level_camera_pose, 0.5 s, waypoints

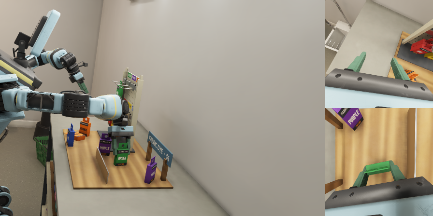R -100 510 1374, 23 91 -36, -84 -1 -54, 55. L -424 351 1911, 49 82 29, 51 0 -86, 72. Base. Camera 1420, 3 19 98, 98 -17 0
R475628594523591464416499446055 L394588728549582529551500414072 B500500500

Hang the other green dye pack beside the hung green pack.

R468607601526592471428498431052
